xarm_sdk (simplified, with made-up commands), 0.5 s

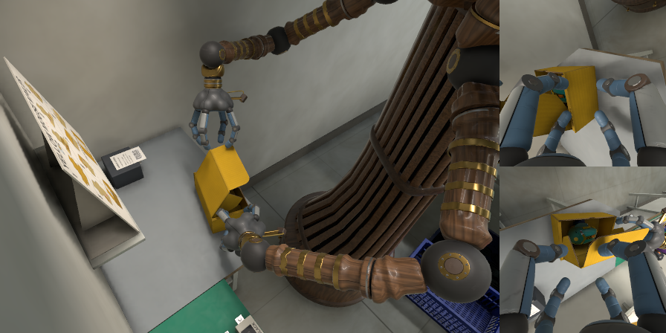R 658 -6 1021, 3 52 -86, 49 74 46, 80, tips 0 -49 179, 50 0 178, 0 50 179, -50 0 179. L 602 233 874, 6 -74 -66, -73 42 -54, 75, tips 0 47 179, 49 1 179, -1 -47 178, -48 0 179. Base. Camera 700 798 1808, -14 -65 -75, -99 14 6
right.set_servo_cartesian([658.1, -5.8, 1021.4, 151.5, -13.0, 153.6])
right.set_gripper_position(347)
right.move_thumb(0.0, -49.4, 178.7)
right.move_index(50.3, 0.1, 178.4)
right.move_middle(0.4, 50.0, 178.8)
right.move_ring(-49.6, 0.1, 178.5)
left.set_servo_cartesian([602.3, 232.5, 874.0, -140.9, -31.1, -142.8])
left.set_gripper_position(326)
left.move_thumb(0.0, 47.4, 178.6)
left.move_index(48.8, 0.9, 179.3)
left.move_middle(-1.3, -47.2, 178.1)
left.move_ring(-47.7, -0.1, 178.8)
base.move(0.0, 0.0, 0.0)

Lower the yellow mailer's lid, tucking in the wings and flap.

right.set_servo_cartesian([658.4, -3.8, 1020.5, 151.1, -13.3, 153.6])
right.move_thumb(0.0, -48.7, 178.7)
right.move_index(50.6, 0.4, 178.2)
right.move_middle(1.1, 50.3, 178.7)
right.move_ring(-49.4, 0.0, 178.9)
left.set_servo_cartesian([602.6, 232.8, 866.3, -142.1, -29.8, -141.1])
left.set_gripper_position(262)
left.move_index(53.1, 7.0, 181.3)
left.move_middle(-10.2, -39.0, 176.2)
left.move_ring(-48.0, -0.2, 178.5)
base.move(0.1, 0.1, 0.0)
